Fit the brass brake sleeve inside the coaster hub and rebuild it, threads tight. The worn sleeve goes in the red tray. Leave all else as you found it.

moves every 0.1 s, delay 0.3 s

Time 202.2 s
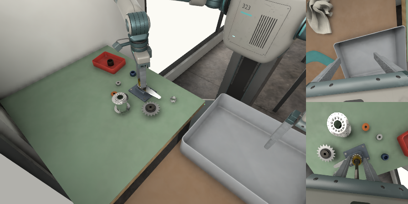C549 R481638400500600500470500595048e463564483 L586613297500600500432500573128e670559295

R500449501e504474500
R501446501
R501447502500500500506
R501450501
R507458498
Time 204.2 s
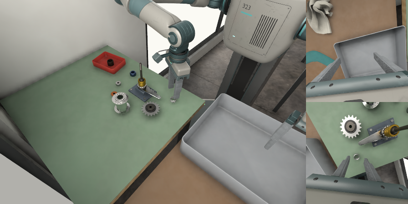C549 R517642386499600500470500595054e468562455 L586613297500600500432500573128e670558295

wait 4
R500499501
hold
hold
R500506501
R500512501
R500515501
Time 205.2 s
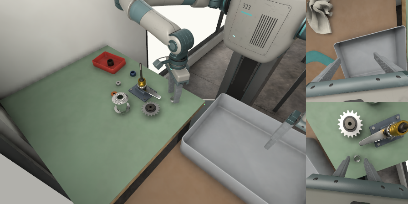C549 R517647386499600500470500595054e468565454 L586613297500600500432500573128e670558295

R500511501
R500506501
R500502501
hold
R500500502
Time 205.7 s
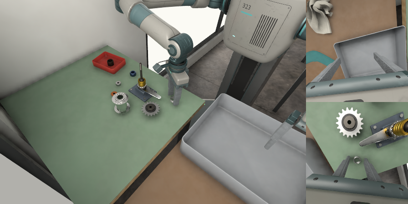C549 R517651386500600500470500595054e468568454 L586613297500600500432500573128e670558295

R500500502500500500460
R500500502500500500460
R500499501500500500460
R500499501500500500473
hold
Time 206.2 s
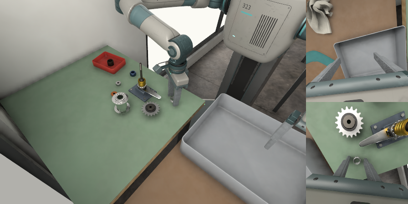C549 R517652386499600500470500595036e468569454 L586613297500600500432500573128e670558295

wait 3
R500486501
R500470501
R496450503
R492437505e501461513
R483430508
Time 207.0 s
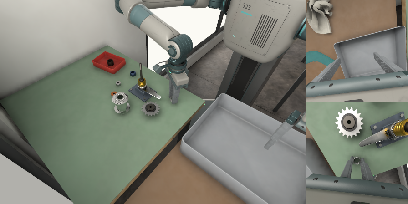C549 R517650386500600500470500595027e468568454 L586613297500600500432500573128e670558295

R476429511
R466434515
R458439518
R449449521e497483540
R444459524500500500500e497489541
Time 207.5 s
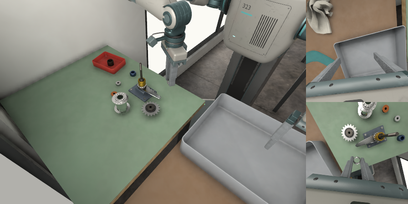C549 R511623389499600500470500595027e468553461 L586613297500600500432500573128e670559295

R444475524e497496537
R450491522
R465507515
R480517508
R493515504
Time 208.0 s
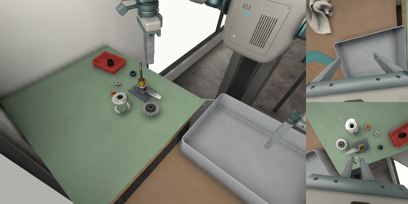C549 R491605396500600499470501595027e467546478 L586613297500600500432500573128e670559295

hold
R501502501
hold
hold
hold
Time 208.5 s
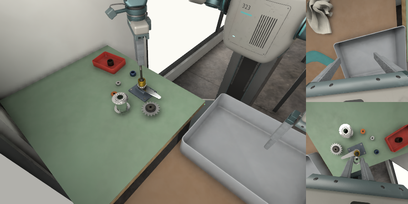C549 R481609400500600500470500595027e465549484 L586613297500600500432500573128e670559295

hold
hold
R501499501
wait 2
R501511501
R501523501
R501535501
R500539501
R500541501
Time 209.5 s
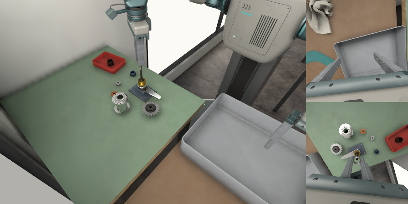C549 R481610400500600500470500595027e465550483 L586613297500600500432500573128e670559295

R500539502e497519499
R501532501e498514498
R501523502
R501513501
hold
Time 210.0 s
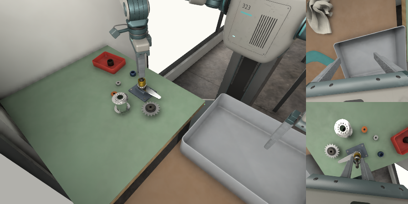C549 R481627400500600500470500595027e464559483 L586613297500600500432500573128e670559295

hold
hold
R500500501500500500514
hold
hold
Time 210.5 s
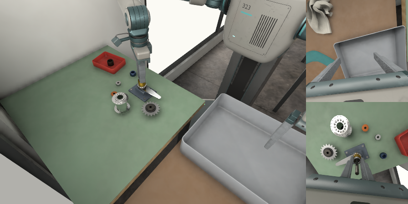C549 R482633400500600500470500595027e463561483 L586613297500600500432500573128e670559295

hold
R500491501
R500478501
R500464501
R501453501
R501447501500500500519
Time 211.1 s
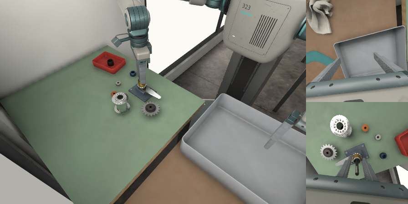C549 R482633400500600500470500595041e463561483 L586613297500600500432500573128e670559295

R501444501e506472497
R499448504e506473500
R497455509
R492472523
R484492540
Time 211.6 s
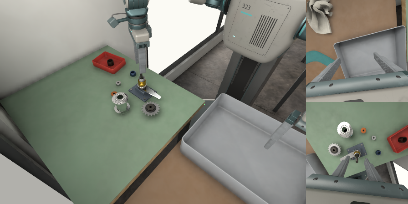C549 R482616400500600500470500595058e465552483 L586613297500600500432500573128e670559295

R478515553
R475535558
R478551553e501531554
R481561545
R486568534
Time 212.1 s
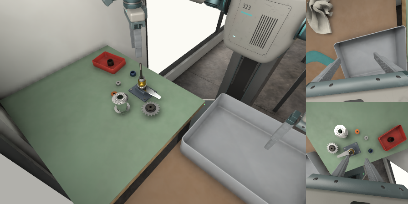C549 R478603408500600500470500595060e466549495 L586613297500600500432500573128e670559295

R491572525
R495567516
R498555509e500521507
R499537504
hold
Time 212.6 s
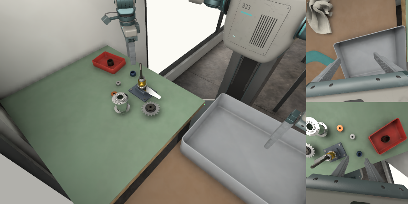C549 R469630429500600500470500595060e466564514 L586613297500600500432500573128e670559295

hold
R501500501
hold
hold
R501507501
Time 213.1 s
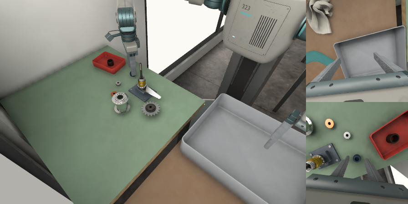C549 R468646431500600500470500595060e466570516 L585613297500600500432500573128e670559295

R501515501
R501517501
R500513500
R500507500
hold
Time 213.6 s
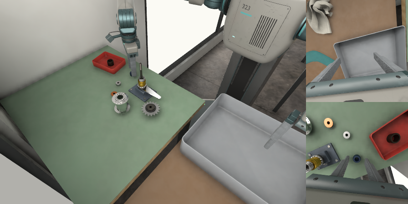C549 R468648431500600500470500595060e466571516 L586613297500600500432500573128e670559295

R501501501
hold
R501499501500500500460
R501499500500500500460
R501499500500500500460
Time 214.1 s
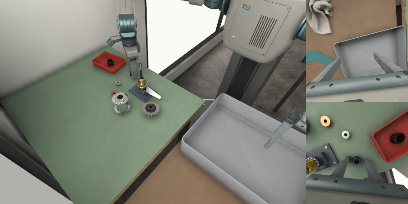C549 R468652431500600500470500595060e466572516 L585613297500600500432500573128e670559295

R500499500499500500490
R500499501499500500490
R500499501500500500490
R501499501
hold
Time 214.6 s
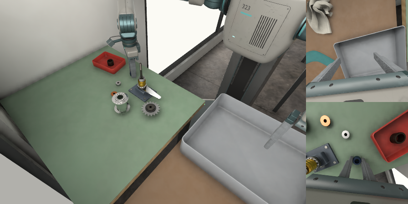C549 R468652431500600500470500595033e466572516 L586613297500600500432500573128e670559295

hold
hold
hold
R501486500
R501471500
R502450497
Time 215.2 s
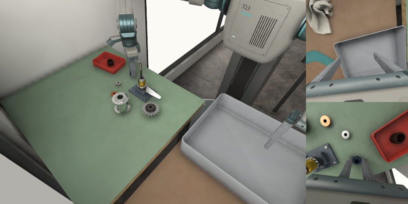C549 R468652431500600500470500595033e466572516 L586613297500600500432500573128e670559295

R504438494e500473493
R507429486
R510429480
R514432471500500500500
R517437464
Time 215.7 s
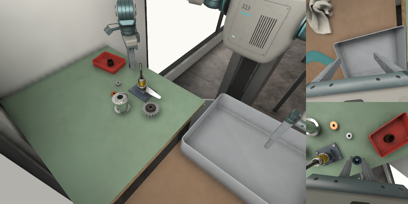C549 R468636430500600500470500595033e466567516 L585613297500600500432500573128e670559295

R520445455e498467448
R523456449e500469442
R523474449
R521493455
R515510470
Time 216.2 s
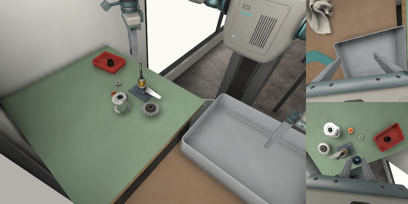C549 R475608415500600500470500595033e465553502 L585613297500600500432500573128e670559295

R508518485
R503515496
R501508500
R500502501
hold
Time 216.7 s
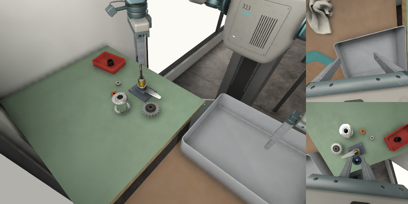C549 R482607400500600500470500595033e466549484 L586613297500600500432500573128e670559295

hold
R500502501
R501505501
R501506502
hold
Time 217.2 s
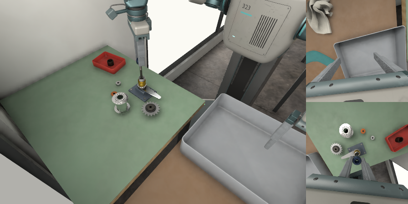C549 R482609400500600500470500595033e465550483 L586613297500600500432500573128e670559295

hold
R500499501
hold
R500501501
R501512501
R501525501
R501537501e497516497
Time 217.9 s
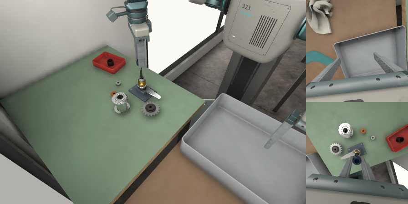C549 R482611400500600500470500595033e465551484 L586613297500600500432500573128e670559295

R500540501
R500535501
R501527502
R501515501
hold
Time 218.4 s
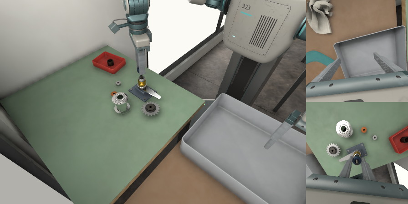C549 R482622400500600500470500595033e464556483 L586613297500600500432500573128e670559295

hold
R500500501
hold
R500500501500500500514
hold
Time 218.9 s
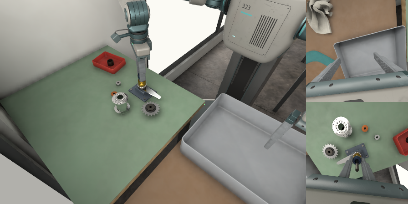C549 R482629400500600500470500595033e463559483 L586613297500600500432500573128e670559295

hold
hold
R501497501
R501487501
R501473501
R500460501
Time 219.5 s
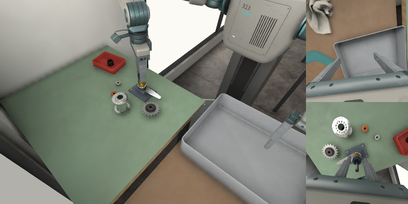C549 R482630400500600500470500595047e463560483 L586613297500600500432500573128e670559295

R500452501500500500540
R500450501500500500540e505474498
R500450500500500500540
R494459493500500500510
R486472483
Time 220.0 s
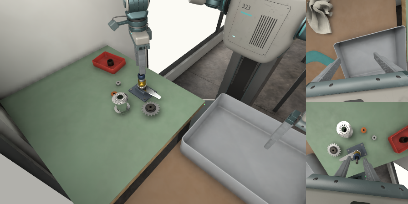C549 R482618400500600500470500595049e464555484 L586613297500600500432500573128e670559295

R474490468
R465506456
R461525452
R462539454e503521455
R468551463e502526463
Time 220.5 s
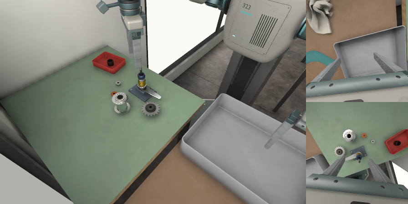C549 R476603393500600500470500595090e466547479 L586613297500600500432500573128e670558295

R476557472
R485553484
R493544492
R498526499
R500512501
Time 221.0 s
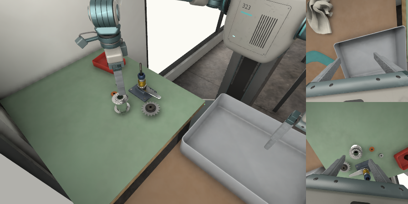C549 R462621375501600501470500595090e467555461 L586613297500600500432500573128e670558295

hold
hold
hold
R500507501
R500515501
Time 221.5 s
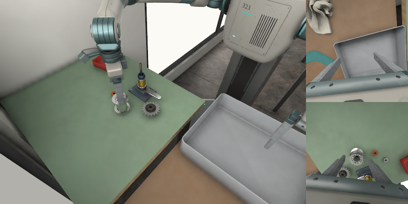C549 R461631374500600500470500595090e467562459 L586613297500600500432500573128e670558295

R500518501
R500514501
R500508501
hold
hold
hold
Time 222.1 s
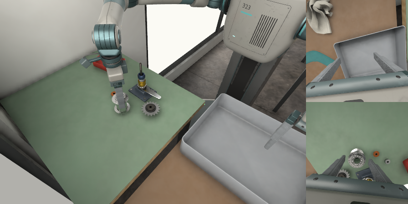C549 R461635374500600500470500595090e467564459 L586613297500600500432500573128e670558295

R501499502500500500460
R501499501500500500460
R501499501500500500460
R500499501500500500490
R500499501500500500490
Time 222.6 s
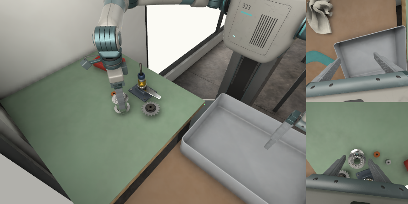C549 R461637374500600500470500595072e467565459 L586613297500600500432500573128e670558295

R500499501500500500490
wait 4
R501485502
R501468502
R503445504
R506429507e505464503
R510421512e506460507
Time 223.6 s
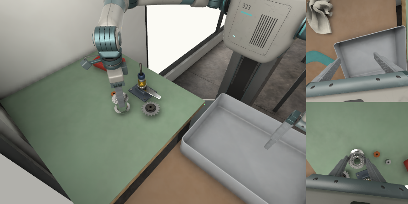C549 R461636374500600500470500595068e467565459 L586613297500600500432500573128e670558295

R514420518e506460511
R519425525e506462518
R525430532
R532441541
R537454547
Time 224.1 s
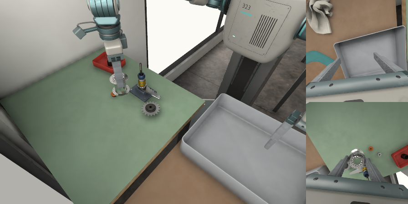C549 R463612376500600500470500595068e468550462 L586613297500600500432500573128e670558295

R536478546
R531502539
R520521526
R511527514e495513512
R504521505e497508505
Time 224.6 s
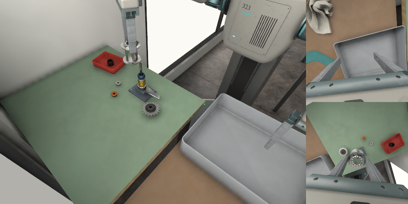C549 R476586393499600499470500595068e469538476 L586613297500600500432500573128e670559295

R502510502e499503500
hold
hold
hold
R501508501
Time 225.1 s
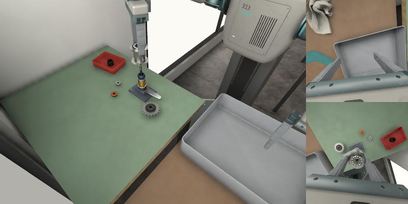C549 R481594400500600500470500595068e468542483 L585613297500600500432500573128e670559295

R500519502
R501529502
R500531502
R501530501
R501527501
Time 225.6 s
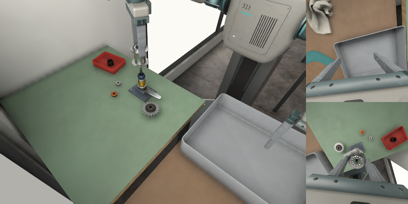C549 R482597400500600500470500595068e467543483 L586613297500600500432500573128e670559295

R501524501
R501522501
R501522501e498509499
R501521501
R501517502
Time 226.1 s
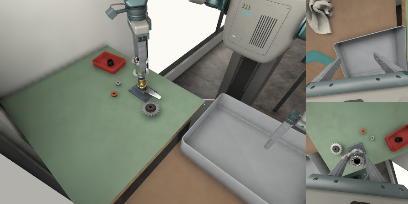C549 R481610400500600500470500595068e465550483 L586613297500600500432500573128e670559295

R501512501
R500506501
hold
hold
hold
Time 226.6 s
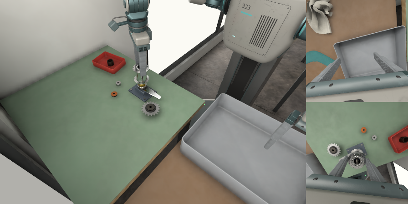C549 R482619400500600500470500595068e464554483 L586613297500600500432500573128e670558295

R501504501
R501509501
R501513501
R500511501
R500507501
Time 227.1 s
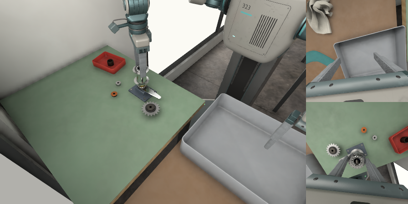C549 R482620400500600500470500595068e464555483 L586613297500600500432500573128e670558295

R500504501
R501501501
hold
hold
R501500501500500500514
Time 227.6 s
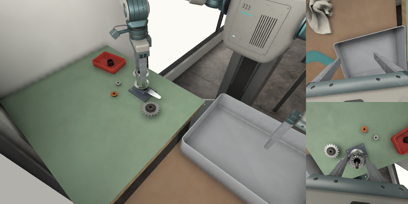C549 R481625400500600500470500595068e464558483 L586613297500600500432500573128e670558295

hold
hold
hold
R500493501
R500480501
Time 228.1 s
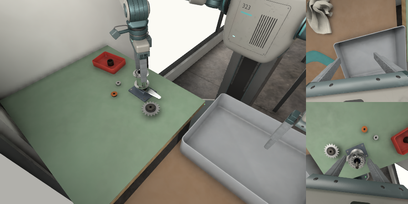C549 R482626400500600500470500595082e464558483 L586613297500600500432500573128e670559295

R500465501
R501455502
R501451500e505476498
R502454498e506475494
R505465487500500500461
R510481471
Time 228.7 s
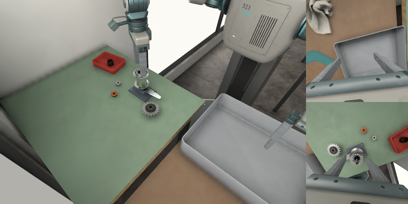C549 R482616400500600500470500595082e464554483 L586613297500600500432500573128e670559295

R515502455
R518521445
R519538444
R517550450e507523447
R514559460e506528456
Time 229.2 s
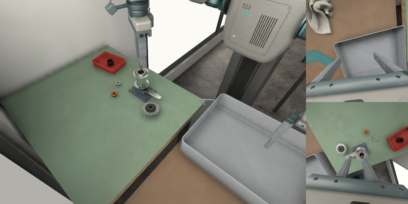C549 R484604392500600500470500595043e467546474 L586613297500600500432500573128e670558295

R510565471
R507562482
R504553491
R502535497
R501518500
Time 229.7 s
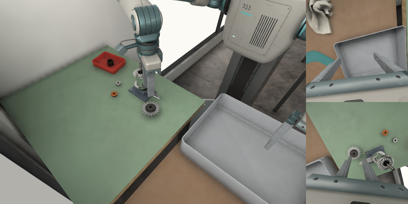C549 R491625371500600501470499595043e470555453 L586613297500600500432500573128e670559295

R500505501
hold
hold
hold
hold
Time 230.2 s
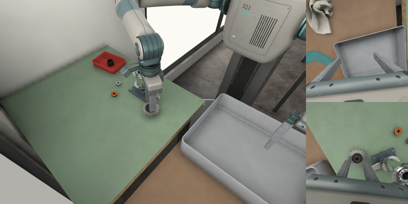C549 R492640368500600500470500595043e470564450 L586613297500600500432500573128e670559295

R500499502
hold
R499499502
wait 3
R501505501
R501511501
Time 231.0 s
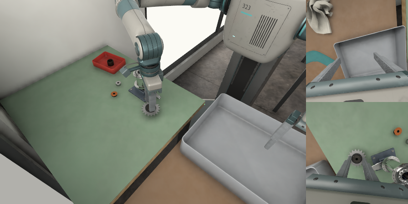C549 R492640368500600500470500595043e470564450 L586613297500600500432500573128e670559295

R501511502
R500507501
hold
hold
R500500501500500500460
R500500501500500500460
